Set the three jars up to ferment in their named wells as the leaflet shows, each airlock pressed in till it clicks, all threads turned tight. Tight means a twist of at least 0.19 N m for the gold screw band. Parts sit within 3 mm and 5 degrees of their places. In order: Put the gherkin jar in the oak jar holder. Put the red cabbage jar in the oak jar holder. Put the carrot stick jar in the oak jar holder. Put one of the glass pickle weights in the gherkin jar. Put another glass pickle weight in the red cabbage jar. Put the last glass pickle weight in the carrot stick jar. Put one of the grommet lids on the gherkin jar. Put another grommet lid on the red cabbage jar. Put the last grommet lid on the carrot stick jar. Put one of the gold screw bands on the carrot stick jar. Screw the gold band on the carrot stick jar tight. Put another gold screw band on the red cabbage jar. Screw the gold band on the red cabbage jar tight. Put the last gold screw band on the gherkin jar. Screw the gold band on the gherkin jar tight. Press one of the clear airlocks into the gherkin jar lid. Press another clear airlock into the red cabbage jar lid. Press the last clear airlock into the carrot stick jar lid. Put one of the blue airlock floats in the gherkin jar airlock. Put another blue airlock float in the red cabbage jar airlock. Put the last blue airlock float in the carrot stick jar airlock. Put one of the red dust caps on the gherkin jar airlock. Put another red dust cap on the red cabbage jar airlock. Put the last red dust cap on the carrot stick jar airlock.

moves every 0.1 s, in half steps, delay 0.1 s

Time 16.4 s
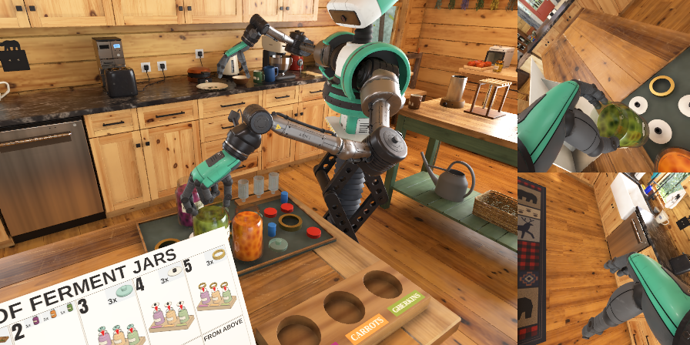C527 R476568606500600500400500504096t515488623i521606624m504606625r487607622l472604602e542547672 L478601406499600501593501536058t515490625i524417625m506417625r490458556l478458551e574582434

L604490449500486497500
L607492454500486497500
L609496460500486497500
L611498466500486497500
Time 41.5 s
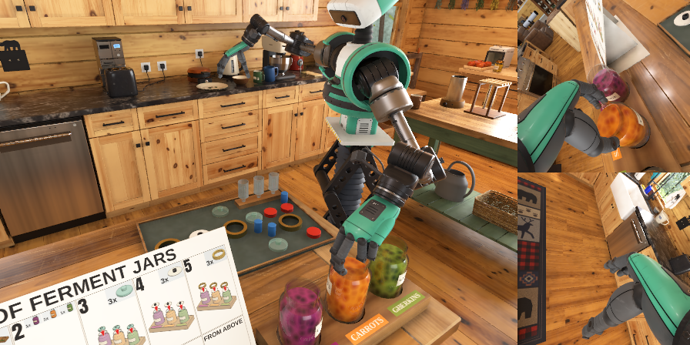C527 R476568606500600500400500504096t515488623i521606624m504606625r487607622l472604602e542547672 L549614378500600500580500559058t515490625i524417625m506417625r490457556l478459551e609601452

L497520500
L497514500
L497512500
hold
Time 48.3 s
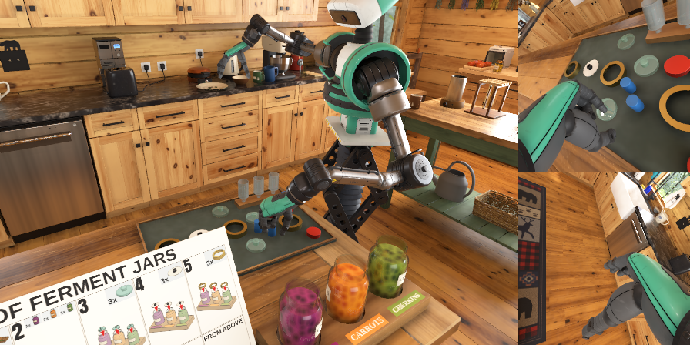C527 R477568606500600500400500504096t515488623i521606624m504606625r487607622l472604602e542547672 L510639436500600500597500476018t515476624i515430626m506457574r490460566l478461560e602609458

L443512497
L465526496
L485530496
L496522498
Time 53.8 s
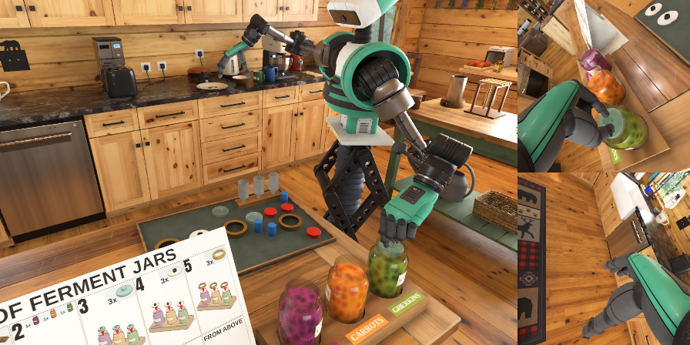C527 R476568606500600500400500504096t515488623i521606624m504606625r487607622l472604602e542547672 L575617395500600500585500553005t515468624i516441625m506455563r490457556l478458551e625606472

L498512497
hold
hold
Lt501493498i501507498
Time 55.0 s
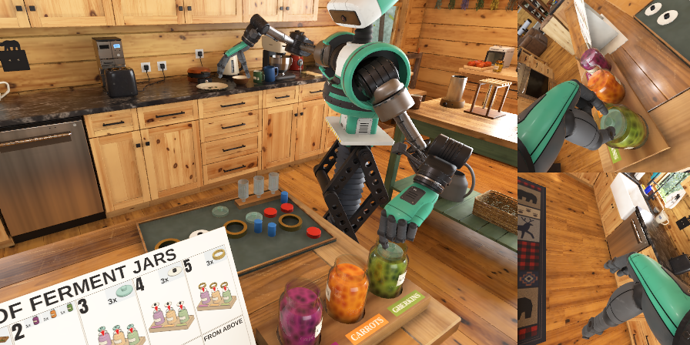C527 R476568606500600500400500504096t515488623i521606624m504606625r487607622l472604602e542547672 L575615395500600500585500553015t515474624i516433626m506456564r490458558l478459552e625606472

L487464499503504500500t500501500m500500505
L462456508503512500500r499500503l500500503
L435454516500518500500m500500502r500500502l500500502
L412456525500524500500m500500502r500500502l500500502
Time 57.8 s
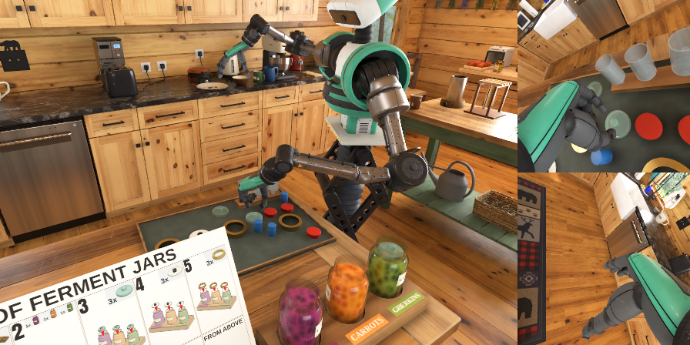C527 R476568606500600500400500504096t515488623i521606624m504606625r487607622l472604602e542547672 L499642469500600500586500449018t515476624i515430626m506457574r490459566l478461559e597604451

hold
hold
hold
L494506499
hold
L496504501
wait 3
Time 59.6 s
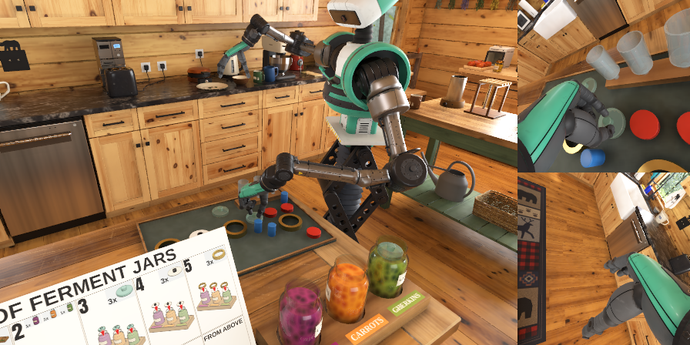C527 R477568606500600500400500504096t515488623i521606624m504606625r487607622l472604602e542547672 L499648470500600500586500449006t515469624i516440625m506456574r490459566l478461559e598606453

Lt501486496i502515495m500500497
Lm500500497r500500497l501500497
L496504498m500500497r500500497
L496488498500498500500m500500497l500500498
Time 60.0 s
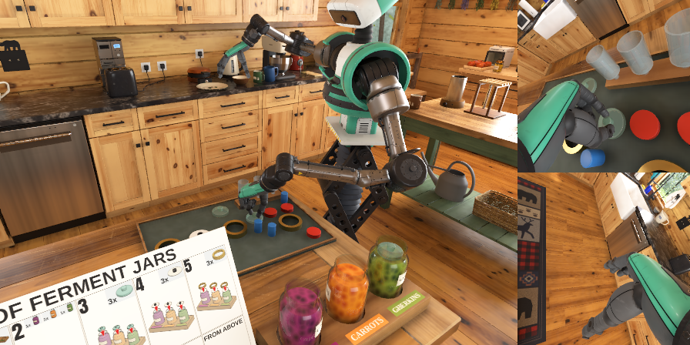C527 R477568606500600500400500504096t515488623i521606624m504606625r487607622l472604602e542547672 L499648470500600500586500449005t515468624i516441625m506456570r490460561l479461555e598606453

L496466495500494500500m500500497r500500497l500500498
L499442486500484500500
L501424474502476499500m500500497r500499497l500499498
L504416455502470499500
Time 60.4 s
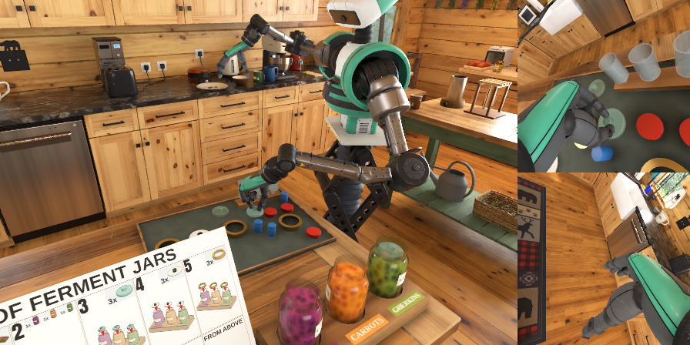C527 R476568606500600500400500504096t515488623i521606624m504606625r487607622l472604602e542547672 L500637467500600500591501458005t515469624i516442625m507456566r491459558l479460553e599604451

L507418435499466498500m500500497l500499498
L511428417499464498500m500499498r499499499
L513436406500464497500
L515446399502464499500
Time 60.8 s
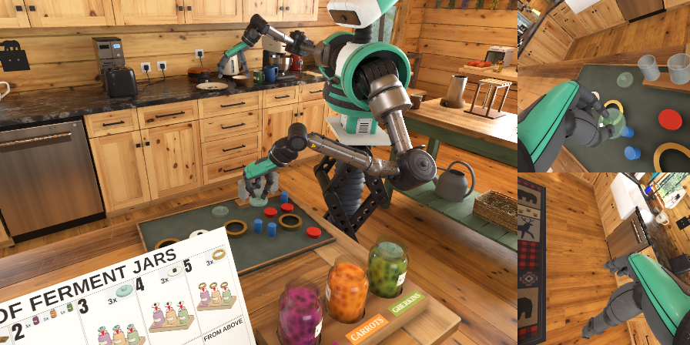C527 R476568606500600500400500504096t515488623i521606624m504606625r487607622l472604602e542547672 L502622454500600500598500479005t515469624i516441625m507455564r490458557l479459551e601602449

L516452397500464500500t502486495m500500499r500499499l500499500
L518460393499464498500
L517466391499464498500
L517472388499464498500
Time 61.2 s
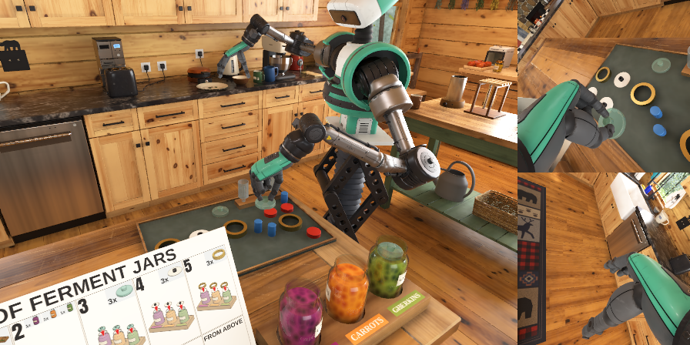C527 R476568606500600500400500504096t515488623i521606624m504606625r487607622l472604602e542547672 L507612433500600500600500504005t515468624i516441625m507455563r490457556l478458551e602599448

L519476387499464498500
L519478387500464500500
L518482385500464500500
L518486385499464498500
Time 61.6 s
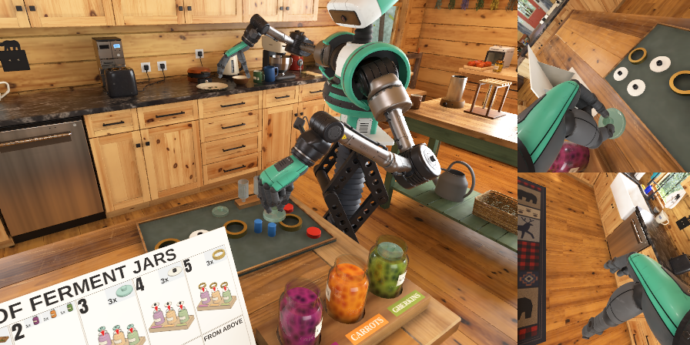C527 R476568606500600500400500504096t515488623i521606624m504606625r487607622l472604602e542547672 L512606411500600501595500530005t515468624i516441625m507455563r490457556l478458551e601597445

L518488385499464498500
L518492385500464500500
L519496384500464500500
L519500384497464500500e498478484
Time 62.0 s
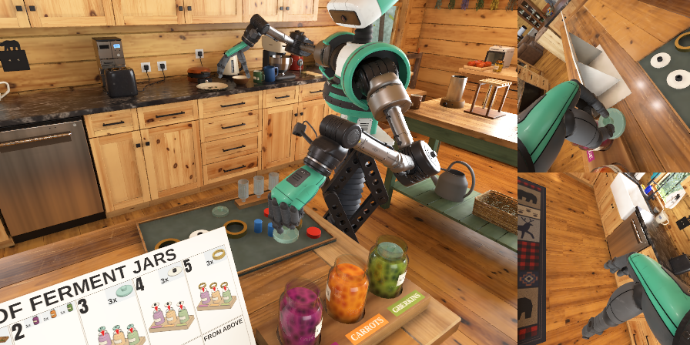C527 R476568606500600500400500504096t515488623i521606624m504606625r487607622l472604602e542547672 L517603387500600501585499553005t515468624i516441625m507455563r490457556l478458551e597592441

L518504385497466500500
L514514398497468500500
L510522416500474500500
L504532448500484500500
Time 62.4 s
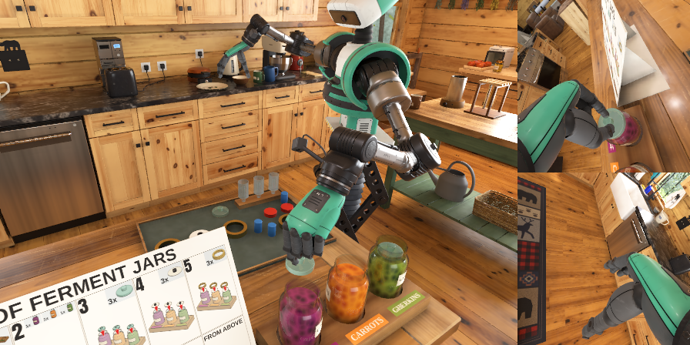C527 R477568606500600500400500504096t515488623i521606624m504606625r487607622l472604602e542547672 L522604366500600501569499572005t515468624i516441625m507455563r490457556l478458551e593586436

L497536475497492500500
L492530493
hold
L493506498
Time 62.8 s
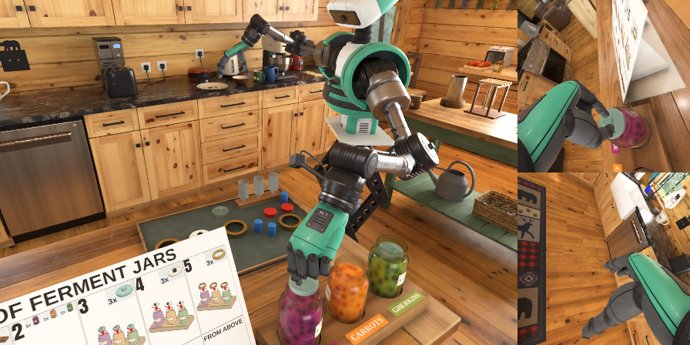C527 R476568606500600500400500504096t515488623i521606624m504606625r487607622l472604602e542547672 L522608361500600500565500576005t515468624i516441625m507455563r490457556l478458551e592585435

hold
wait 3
L492504496
hold
hold
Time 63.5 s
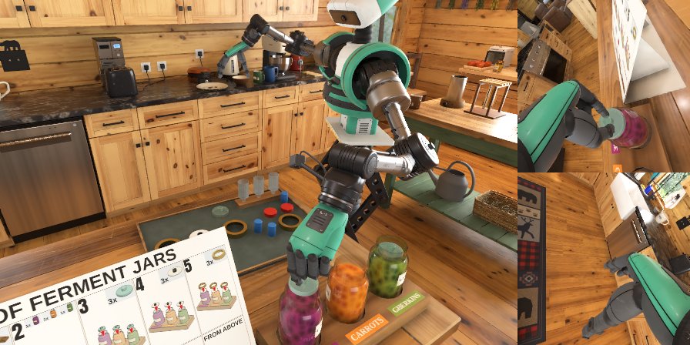C527 R476568606500600500400500504096t515488623i521606624m504606625r487607622l472604602e542547672 L522609361500600500565500576005t515468624i516441625m507455563r490457556l478458551e592585435

hold
L494512495
L494522492
L494530492
L494534495
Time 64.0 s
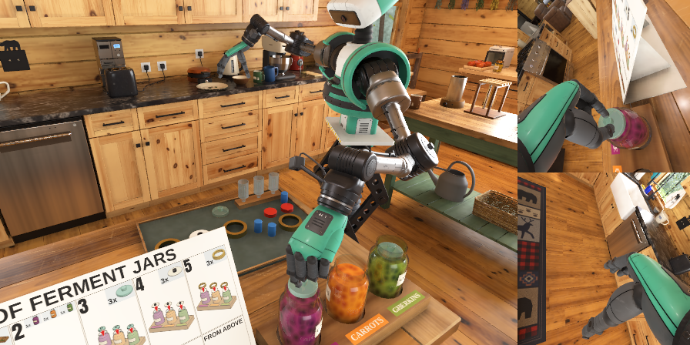C527 R476568606500600500400500504096t515488623i521606624m504606625r487607622l472604602e542547672 L522610361500600500565500576005t515468624i516441625m507455563r490457556l478458551e591586436

L493534498
L493532498
L495528496
L495522496
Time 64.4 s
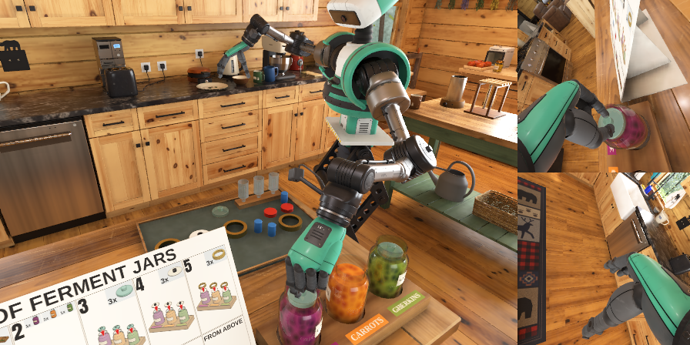C527 R476568606500600500400500504096t515488623i521606624m504606625r487607622l472604602e542547672 L522616361500600500565500576005t515468624i516441625m507455563r490457556l478458551e591588437

hold
hold
hold
L493508498t501489497i502510497
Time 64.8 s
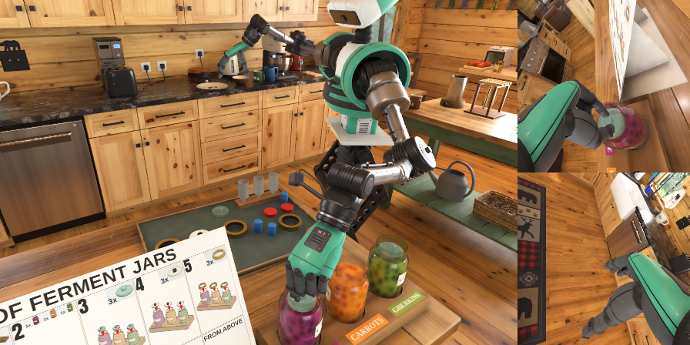C527 R477568606500600500400500504096t515488623i521606624m504606625r487607622l472604602e542547672 L522618361500600499565500576005t515469624i516442625m507455563r490457556l478458551e591588437

Lt500496499i500503499
L493506498t500501500i500499500
Lt500501500i500499500
L494500495t500502500i500498500
L494494495t500502500i500498500
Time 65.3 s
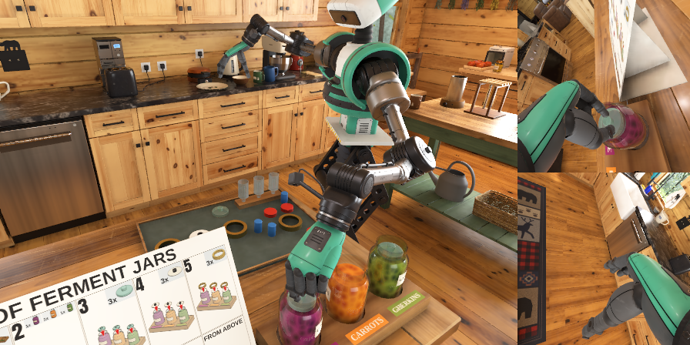C527 R477568606500600500400500504096t515488623i521606624m504606625r487607622l472604602e542547672 L522618361500600499565500576008t515470624i516440625m507455563r490457556l478458551e592588437

L493488498t500506500i499493500m500500502r500501501l500501501
L493484498t500506500i499492500r500503503l500500503
L493474498503502500500t500503500m500501507r500502506l500501504
L491464502503504500500i500497500m500501504l501503504
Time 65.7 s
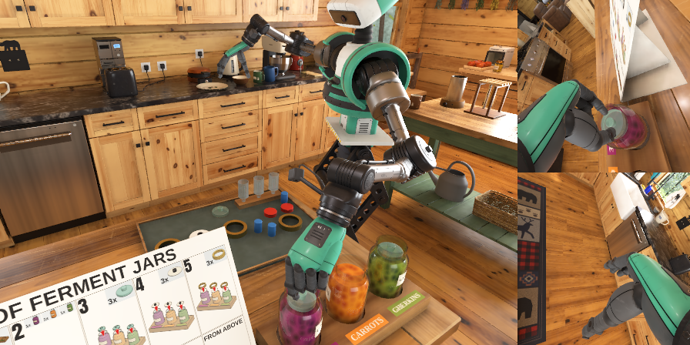C527 R476568606500600500400500504096t515488623i521606624m504606625r487607622l472604602e542547672 L522615361500600500565500576016t515476624i515433625m507455564r490459557l478459552e591587437

L482460523500512500500m500502505r500500503l501502504
L469464550500522500500m500502504r500500502l501501504e526508508
L460478577500528500500r500500502e531518515
L454494593502532499500m500500502r500500502
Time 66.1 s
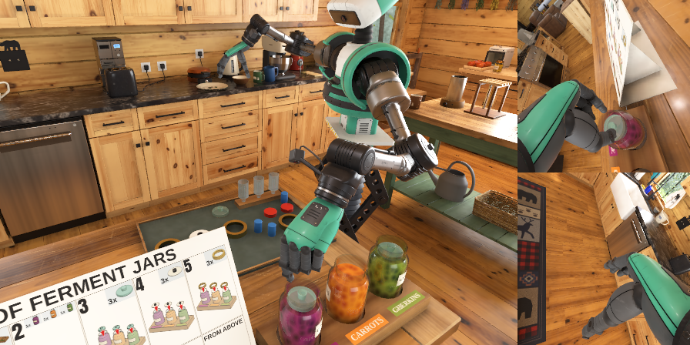C527 R476568606500600500400500504096t515488623i521606624m504606625r487607622l472604602e542547672 L519606366500600500571500570017t515476624i515430625m507458571r490460563l479461558e592586436

L452510600502532499500r500500502
L450518601503532500500m499499501r500500502
L449524599503534500500m499499501
L451526598503534500500m500499501
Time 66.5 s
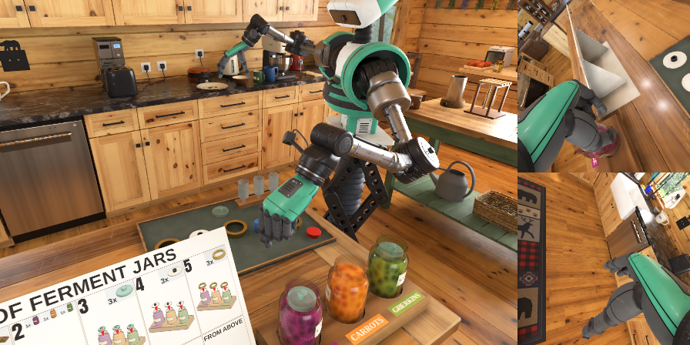C527 R477568606500600500400500504096t515488623i521606624m504606625r487607622l472604602e542547672 L511606386500600499585500553017t515476624i515430626m507458572r490460565l479461559e594590439

L451530598503532500500m500499501
L452530600503532500500m500499501
L452532600503534500500e516518515
L451534598503534500500
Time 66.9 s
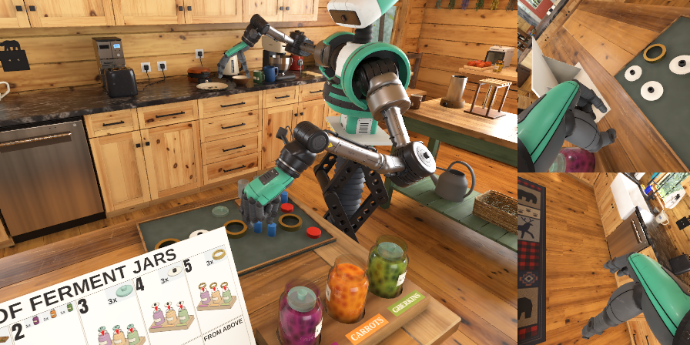C527 R477568606500600500400500504096t515488623i521606624m504606625r487607622l472604602e542547672 L501611410500600499596500529018t515476624i515430626m506457574r490460566l479461559e594594441

L451536598503532500500
L451536598503532500500
L451538598501534502500
L451540598501534502500
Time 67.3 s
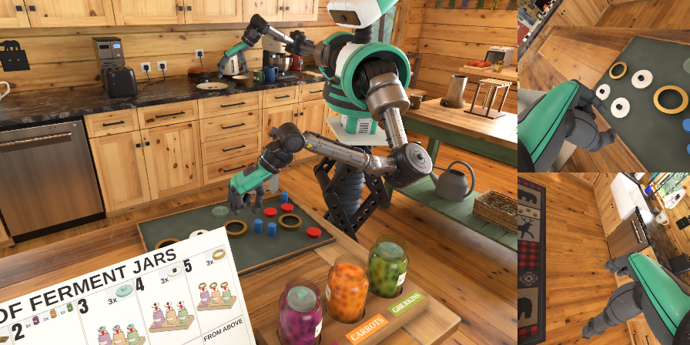C527 R477568606500600500400500504096t515488623i521606624m504606625r487607622l472604602e542547672 L493617428501600500600499509018t515476624i515430626m506457574r490460566l479461559e592594441

L451542598504532502500
L451542598504532502500
L452544597503532500500
L451546595503532500500
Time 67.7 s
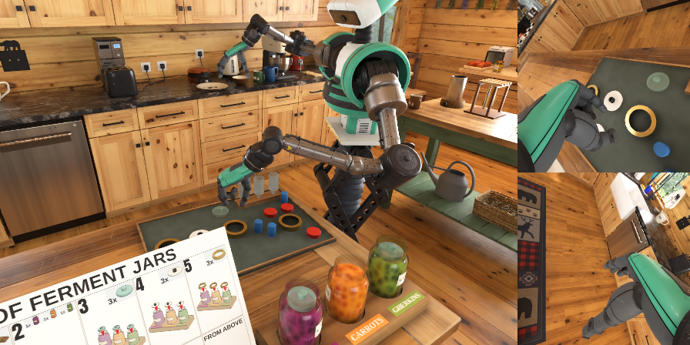C527 R477568606500600500400500504096t515488623i521606624m504606625r487607622l472604602e542547672 L484624448501600500599499485018t515476624i515430626m506457574r490460566l479461559e585596442

L453548594503532500500
L453550592502532503500
L459548580502528503500
L467548564501524502500
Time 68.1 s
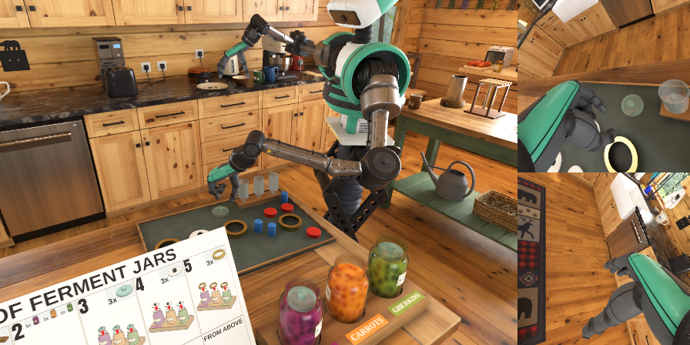C527 R476568606500600500400500504096t515488623i521606624m504606625r487607622l472604602e542547672 L475633468501600500593499463018t515476624i515430626m506457574r490460566l479461559e575600446

L478546538501514502500
L488540514503506500500
L494526499
L495512496500500500500
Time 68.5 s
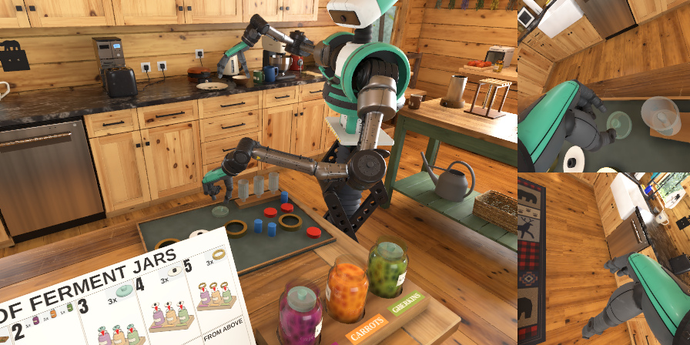C527 R476568606500600500400500504096t515488623i521606624m504606625r487607622l472604602e542547672 L471641478500600500588500452018t515476624i515430626m506457574r490460566l479461559e570603451

hold
hold
hold
hold
hold
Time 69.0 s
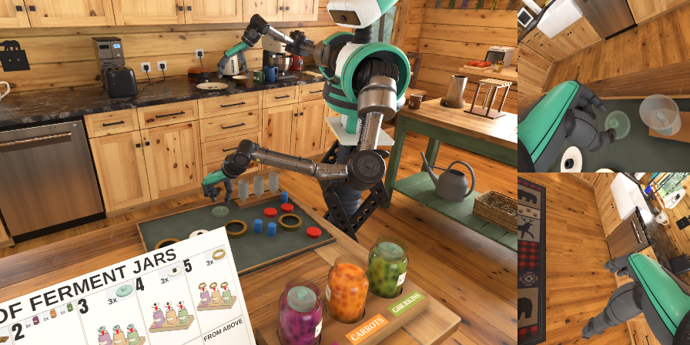C527 R476568606500600500400500504096t515488623i521606624m504606625r487607622l472604602e542547672 L471642478500600500588500452018t515476624i515430626m506457574r490460566l479461559e570603451

L498504497
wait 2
L495506496
hold
L495514496t500496500i500505500
L495528496
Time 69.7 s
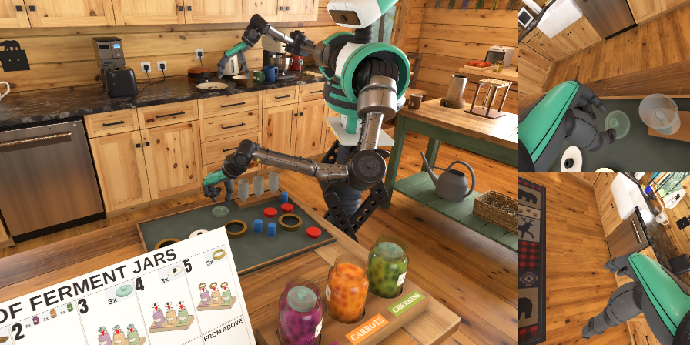C527 R476568606500600500400500504096t515488623i521606624m504606625r487607622l472604602e542547672 L471642478500600500588500452018t515476624i515430626m506457574r490460566l479461559e570603451

L495536496t500496500i500506500
L495534496t500497500i500506500
L495526496t500497500i501506500
Lt500497500i501506500
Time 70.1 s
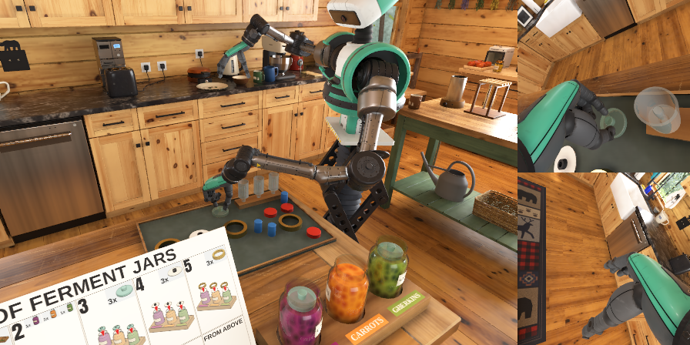C527 R476568606500600500400500504096t515488623i521606624m504606625r487607622l472604602e542547672 L471647477500600500588500452010t515471624i515437626m506456574r490460566l479461559e570604452

Lt500497500i500501499
Li500505498
Lt500493498i501510497m500500498r500499498l500499498
L498508497t501488496i502515495m500500497r500500497l501500497
Lt501487496m500500497r500500497l501500497
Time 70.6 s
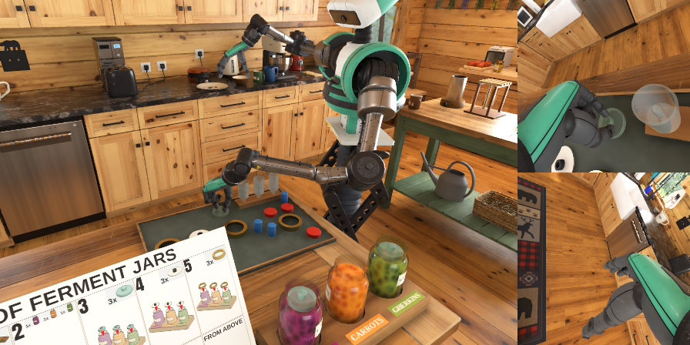C527 R477568606500600500400500504096t515488623i521606624m504606625r487607622l472604602e542547672 L471648478500600500588500452006t515469624i516441625m506456573r490459565l479461558e570605452

Lt501486496i502514495m500500497r500500497l501500498
L496498495m500500497r500500497l500500498
L500482493500498500500m500500497r500500497l500500498
L504462482500492500500t501488497i502511497m500500497r500500497l500500498
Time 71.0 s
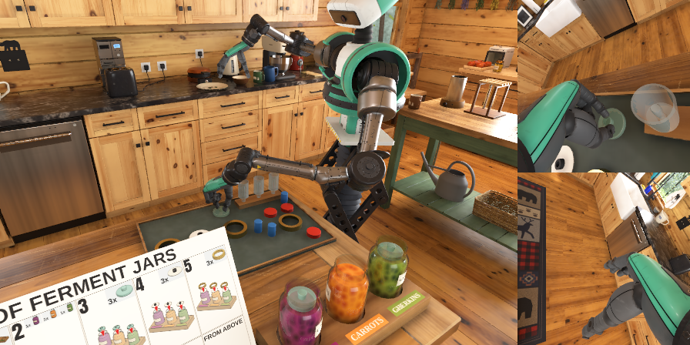C527 R476568606500600500400500504096t515488623i521606624m504606625r487607622l472604602e542547672 L472647477500600500588500452005t515469624i516442625m506456569r490460561l479461555e571604452

L516446468500486500500t500493498i501507498m500500497r500499497l500499498
L527434453502482499500t500494498i501507498m500500497l500499498
L537428443502478499500t500492498i501509497m500500497e569468462
L541428435499476498500t501490498i502510497r499499499l500499499
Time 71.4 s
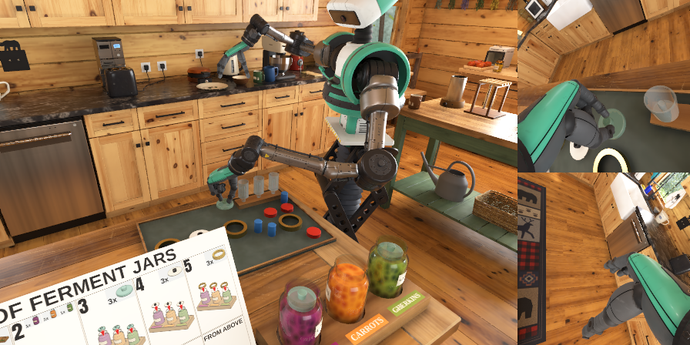C527 R476568606500600500400500504096t515488623i521606624m504606625r487607622l472604602e542547672 L476635471500600500592500461006t515470624i516441626m506456565r490459558l479460552e575601447

L545430432499474498500t501488497i502511496m500499498l500499499
L545432430500476497500t501487496i502512496r500499499
L547436428502476499500t502486496i502514495r500499499l500499499
L549440425499476498500
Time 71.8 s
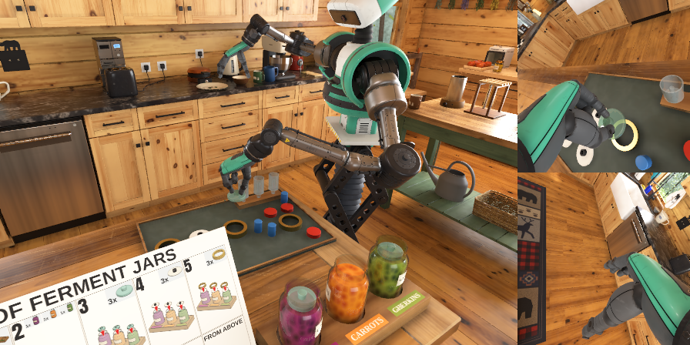C527 R476568606500600500400500504096t515488623i521606624m504606625r487607622l472604602e542547672 L487620457499600500598501478006t515469624i516442625m507455563r490458557l478459551e586595441

L550444423499474498500r500499499
L554446421500474497500
L555450420500474497500
L556456417500476497500
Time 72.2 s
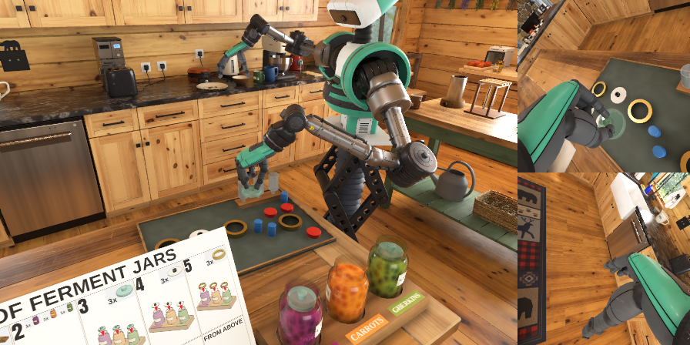C527 R476568606500600500400500504096t515488623i521606624m504606625r487607622l472604602e542547672 L500606440499600500600501499006t515469624i516442625m507455563r490457556l478458551e597594442

L557460416500476497500
L561468413500474497500
L561472411499474498500
L563478409499474498500
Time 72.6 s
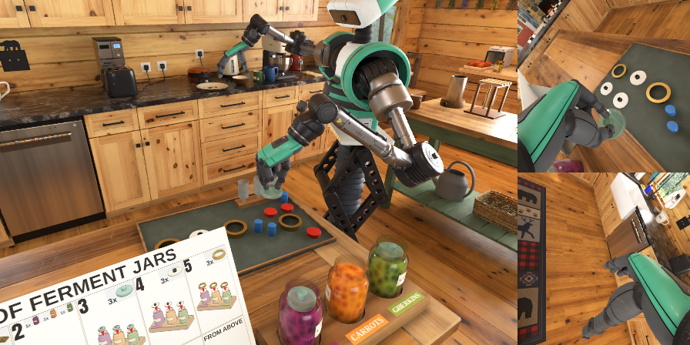C527 R476568606500600500400500504096t515488623i521606624m504606625r487607622l472604602e542547672 L511599426499600501599501514006t515469624i516442625m507455563r490457556l478458551e601595443

L564486408500474497500
L566494407500474497500
L564500408499476498500
L564508408499476498500
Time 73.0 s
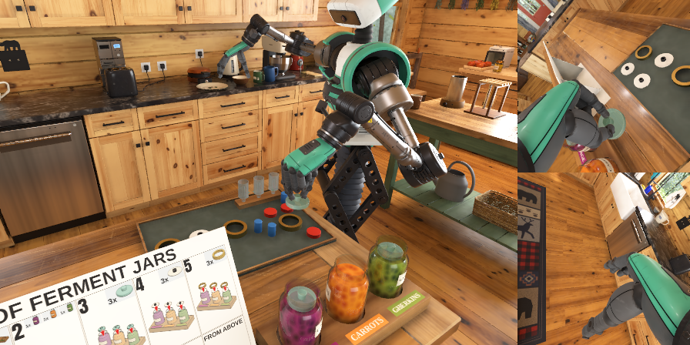C527 R476568606500600500400500504096t515488623i521606624m504606625r487607622l472604602e542547672 L525595408500600500595500532006t515469624i516442625m507455563r490457556l478458551e605596445

L566516407499474498500
L565522410500474500500
L562530412500474500500
L555538420499476498500
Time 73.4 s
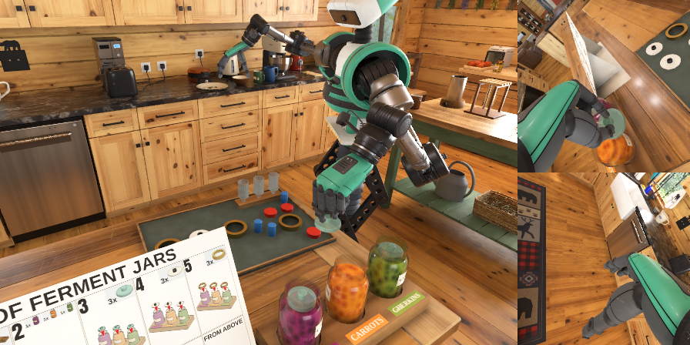C527 R476568606500600500400500504096t515488623i521606624m504606625r487607622l472604602e542547672 L539598390499600500588501548006t515469624i516442625m507455563r490457556l478458551e608596447

L546544431499480498500
L532544452499486498500
L514544475500492500500
L501534492
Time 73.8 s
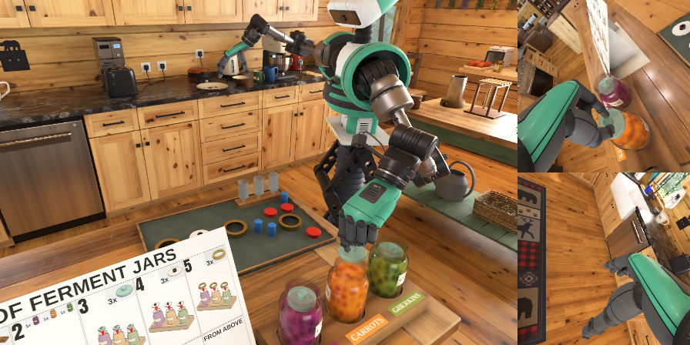C527 R477568606500600500400500504096t515488623i521606624m504606625r487607622l472604602e542547672 L548606378500600500581500559006t515469624i516442625m507455563r490457556l478458551e609597449

L496518498
hold
hold
hold
L495512496
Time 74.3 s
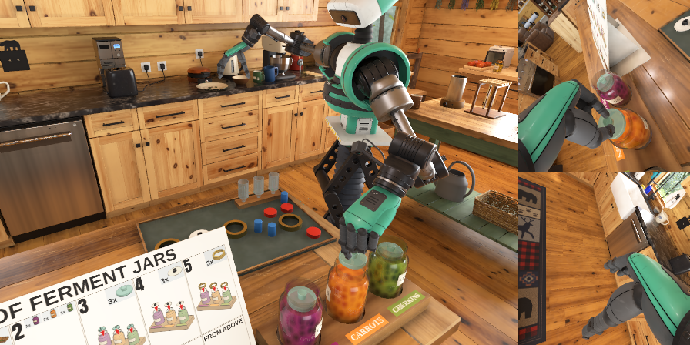C527 R476568606500600500400500504096t515488623i521606624m504606625r487607622l472604602e542547672 L548609378500600500581500559006t515469624i516442625m507455563r490457556l478458551e609599450

L495520496
L496528495
L496532495
L498534497
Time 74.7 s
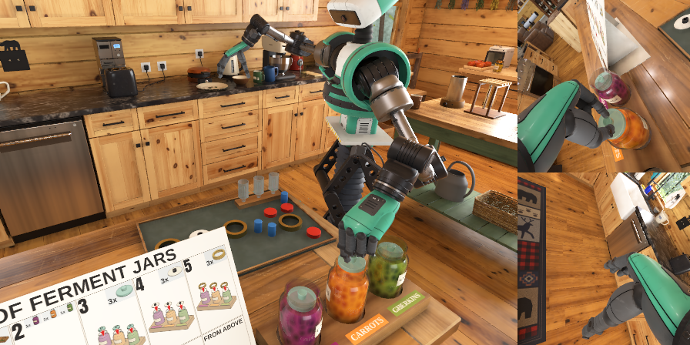C527 R476568606500600500400500504096t515488623i521606624m504606625r487607622l472604602e542547672 L548612378500600500581500559006t515469624i516442625m507455563r490457556l478458551e609600451

L496532498
L496526498
L496520498
hold
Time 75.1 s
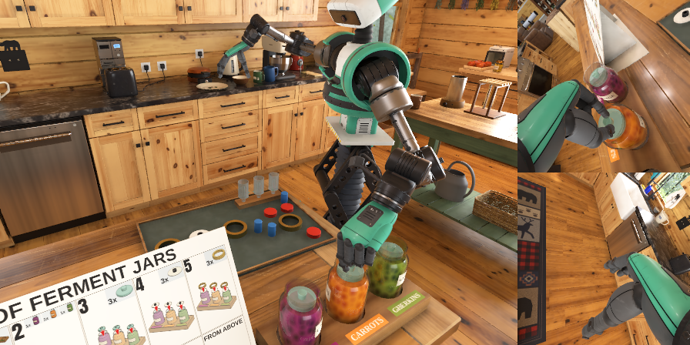C527 R476568606500600500400500504096t515488623i521606624m504606625r487607622l472604602e542547672 L548617378500600500581500559006t515469624i516442625m507455563r490457556l478458551e610601453

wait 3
Lt501489497i501509497
L498504497t500496499i500503499
Lt500501500i500499500
Lt500501500i500499500
L496498495t500502500i500499500
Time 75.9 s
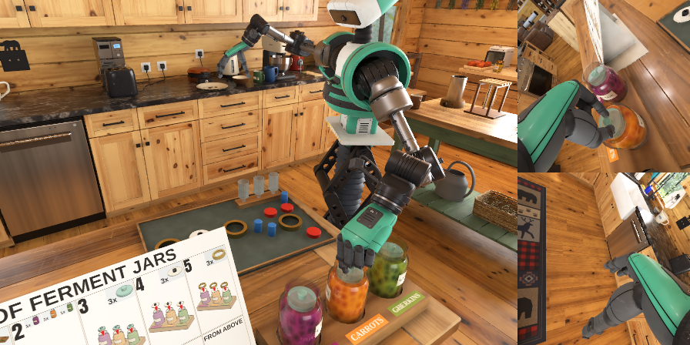C527 R476568606500600500400500504096t515488623i521606624m504606625r487607622l472604602e542547672 L548618378500600500581500559008t515470624i516440626m507455563r490457556l478458551e610602453

L496494495t500502500i500498500
L496488498t500503500i499497500e518494501
L496482498t500502500i499495500m500500502r500501502l500501501
L496474498t500499500m500501506r500503503l501503503
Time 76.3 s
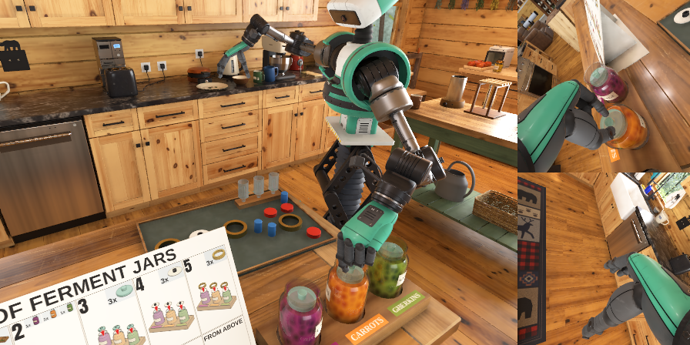C527 R476568606500600500400500504096t515488623i521606624m504606625r487607622l472604602e542547672 L548616378500600500581500559011t515473624i516438626m507455563r490457556l478458551e610601452

L495468496m500501504r500502506l500501504
L495468496m500502505r500501504l500501503
L496470495m500501504l501501505
L498484497m500501504r500500502l501501504
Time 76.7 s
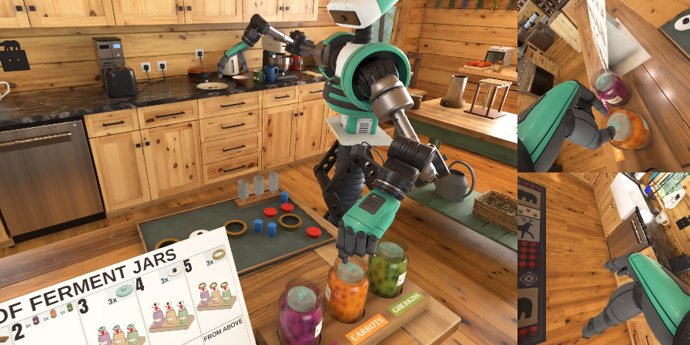C527 R476568606500600500400500504096t515488623i521606624m504606625r487607622l472604602e542547672 L548608378500600500581500559011t515472624i515434626m507457569r490460562l478460555e610598449

Lr500500502l501500503
Lm500500502r500500502l500500502
Lr500500502
Lr500500502
Lt500504501i500494501m499500505
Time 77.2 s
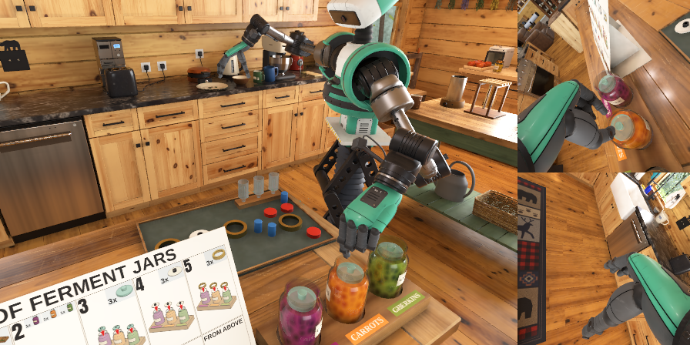C527 R476568606500600500400500504096t515488623i521606624m504606625r487607622l472604602e542547672 L548607378500600500581500559011t515472624i515434626m507457573r490460565l479461560e610597449

Lt500516502i502481502m498495523
Lt500530501i505470501m498473544
Lt500533498i505472498m500448544
Lt500524496i506481496m501449525
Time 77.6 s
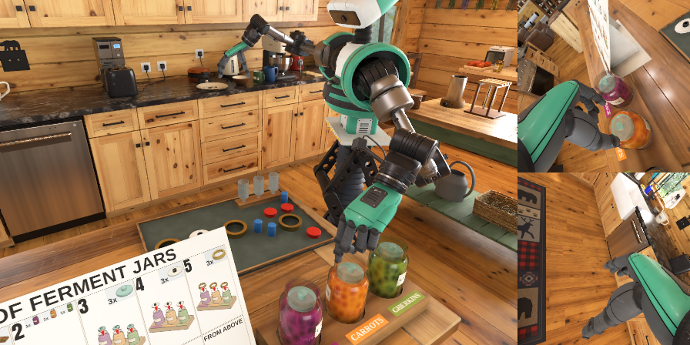C527 R476568606500600500400500504096t515488623i521606624m504606625r487607622l472604602e542547672 L548607378500600500581500559055t515495627i518408628m505442611r490460566l479461560e610597449

Lm501463506
Li503493498
hold
hold
